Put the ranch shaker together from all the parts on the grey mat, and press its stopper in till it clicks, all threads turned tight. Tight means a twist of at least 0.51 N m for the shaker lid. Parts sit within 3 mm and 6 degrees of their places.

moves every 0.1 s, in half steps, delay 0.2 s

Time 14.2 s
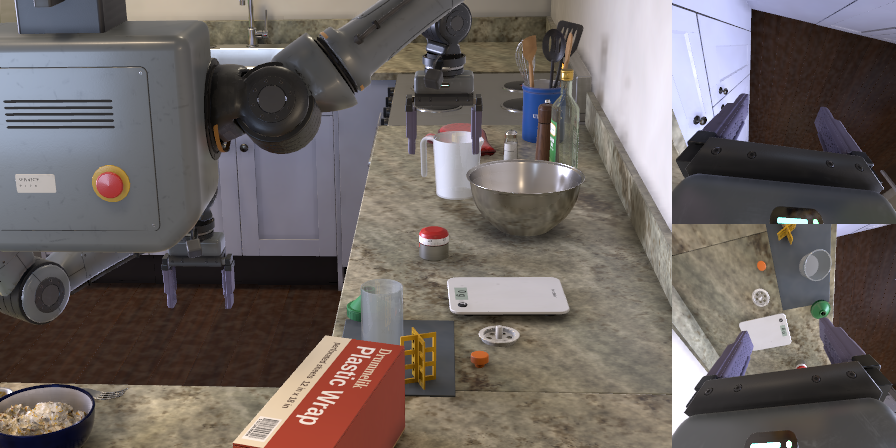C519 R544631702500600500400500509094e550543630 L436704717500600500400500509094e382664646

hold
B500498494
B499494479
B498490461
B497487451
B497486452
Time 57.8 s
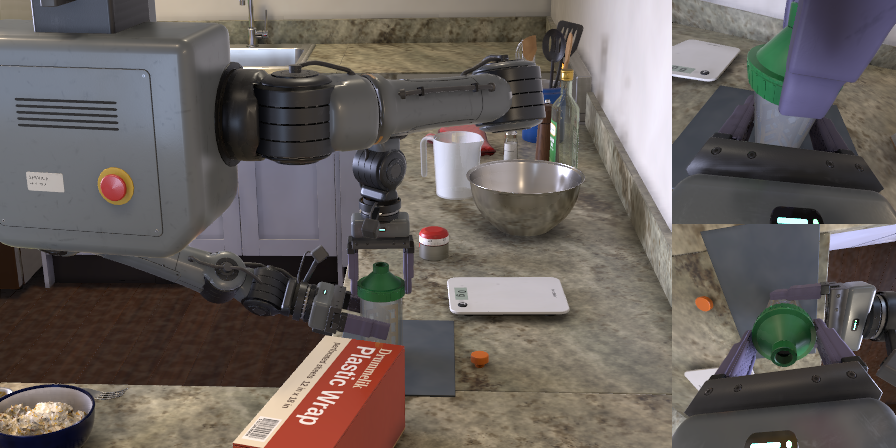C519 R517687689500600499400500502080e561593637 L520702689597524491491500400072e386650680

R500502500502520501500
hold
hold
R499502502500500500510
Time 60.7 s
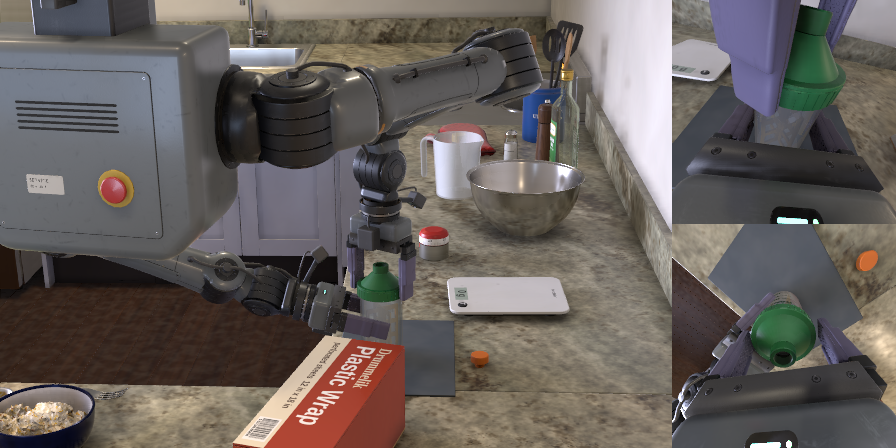C519 R517688689500600500586500449090e559582641 L520701689597524491491500400072e386650681

R500500500500422500500e504510495
R502500501500464500500
R501500498
hold
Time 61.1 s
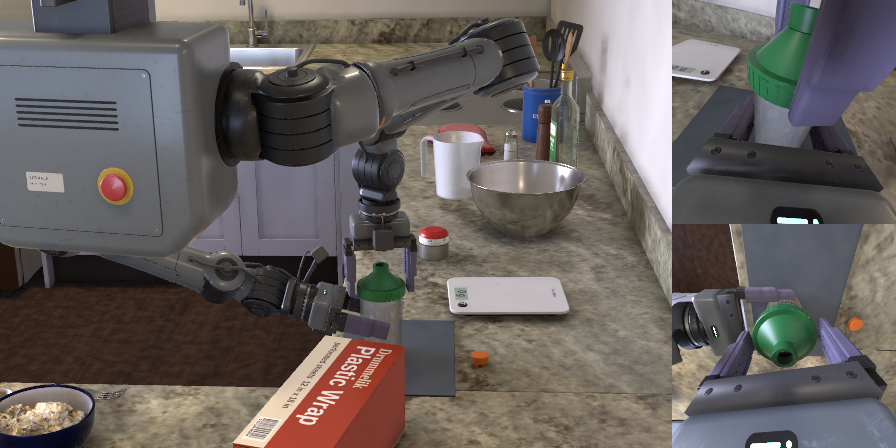C519 R517688690500600500599500517090e558581641 L520702689597524491491500400072e386650680

R500500500500500500460
R500500500500500500460
R500500500500500500460
hold
R500500500500500500460
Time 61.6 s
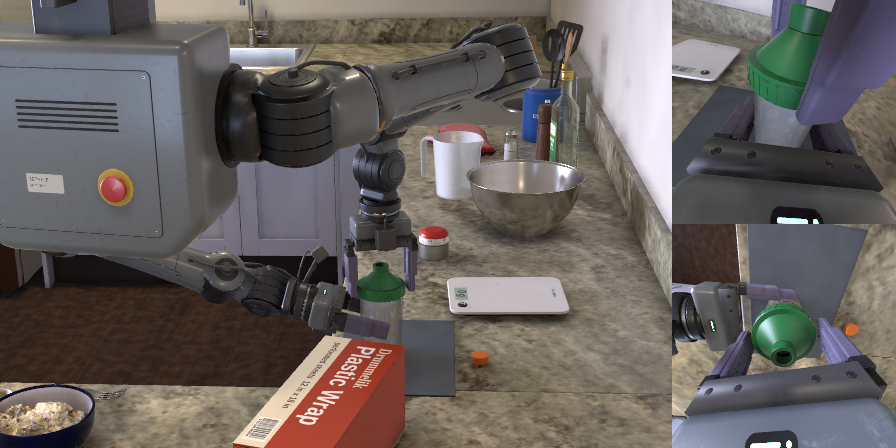C519 R517688689500600500598500521090e558582641 L520701689597524491491500400072e386650681

R500500500500500500490
R500500500500524500490
R500500500500568500490
R500500500500596500500e504510495
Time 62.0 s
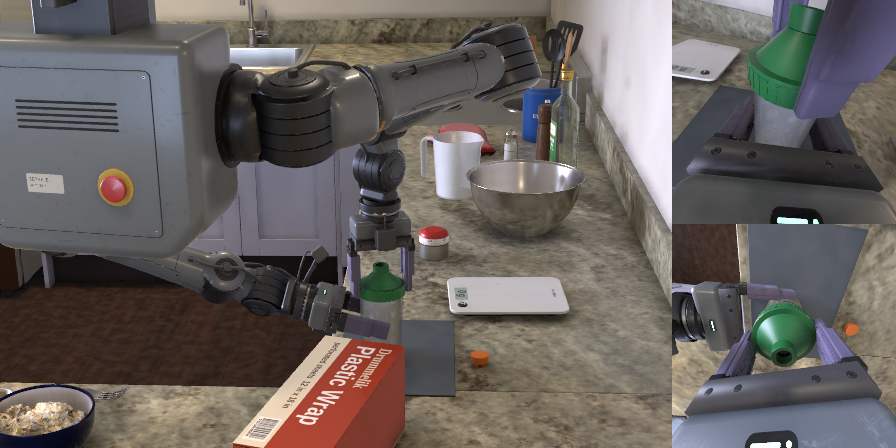C519 R517688689500600500598500521080e558582641 L520701689597524491491500400072e386650681

R500502500500604500500
R500502500500606500500
R500502500500606500500
R500502500500606500500e504512495
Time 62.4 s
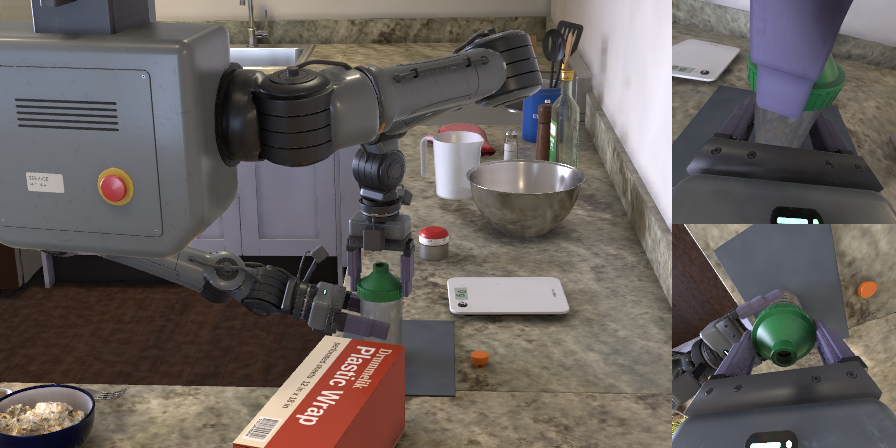C519 R517688689500600500591500458080e559584640 L520702689597524491491500400072e386650681

R500502500500606500500
R499502502500606500500
R500502500500606500500
R502502501500606500500e502512496
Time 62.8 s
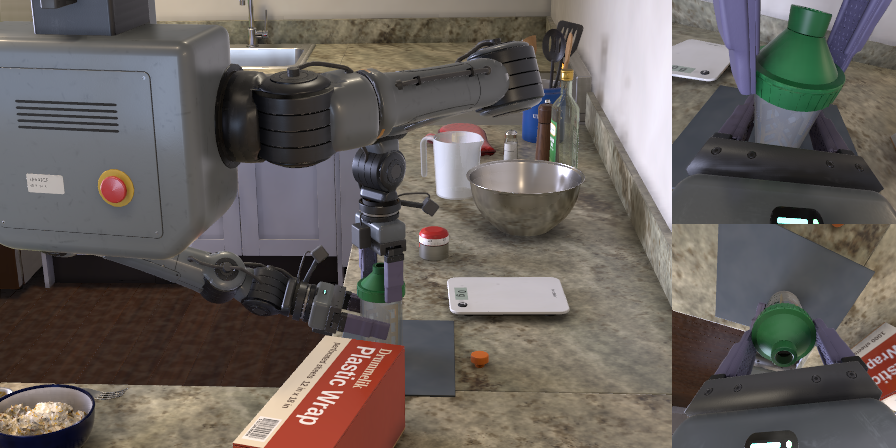C519 R517688689500600500533500406080e560588639 L520702689597524491491500400072e386650681

R502502501500606500500 Le501500498
R500502500500606500500e502512496
R500502500500606500500
R500502500500606500500
